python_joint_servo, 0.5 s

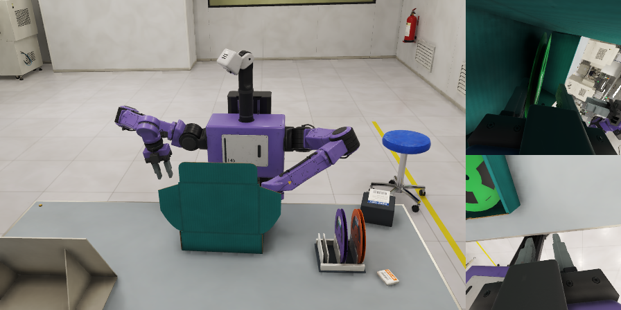R joints 170 71 33 120 -11 -119 80, 365 -289 982, -9 17 -98, 2 -98 -18, 34. L joints 116 34 56 103 -3 -35 25, 494 -39 886, 1 -83 -55, 2 -55 83, 51. Torso joints 604. Base. Camera 1785 186 1744, -90 -13 -42, -13 99 -3
right.servo_j([2.964, 1.236, 0.579, 2.097, -0.190, -2.070, 1.388])
right.gripper.move(0.034)
left.servo_j([2.024, 0.597, 0.984, 1.792, -0.060, -0.603, 0.440])
left.gripper.move(0.051)
torso.move(0.604)
base.move(0.000, 0.000, 0.000)

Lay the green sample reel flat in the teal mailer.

left.servo_j([2.197, 0.430, 0.830, 1.757, -0.096, -0.673, 0.625])
left.gripper.move(0.094)
